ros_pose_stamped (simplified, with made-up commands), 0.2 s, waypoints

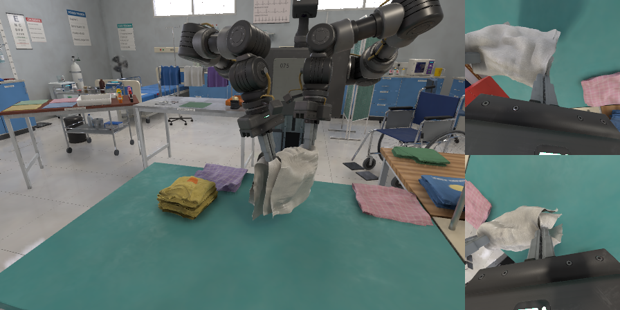R 613 -80 1025, 0 29 -96, 75 -63 -19, 2. L 506 25 1025, 26 -3 -96, -70 68 -21, 2. Base. Camera 1242 -55 1277, -91 -18 -37, -19 98 0
right_pose: {position: {x: 0.6133, y: -0.0798, z: 1.0247}, orientation: {x: -0.901, y: -0.408, z: -0.062, w: 0.131}}
right_gripper: {position: 0.0023}
left_pose: {position: {x: 0.5063, y: 0.0248, z: 1.0247}, orientation: {x: -0.393, y: 0.910, z: -0.067, w: 0.114}}
left_gripper: {position: 0.0018}
base: {forward: 0.0000, left: 0.0000, turn_left: 0.000}

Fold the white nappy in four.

right_pose: {position: {x: 0.6411, y: -0.1069, z: 1.0232}, orientation: {x: -0.958, y: -0.243, z: -0.087, w: 0.125}}
right_gripper: {position: 0.0025}
left_pose: {position: {x: 0.5726, y: 0.0215, z: 1.0226}, orientation: {x: -0.212, y: 0.962, z: -0.074, w: 0.158}}
left_gripper: {position: 0.0000}
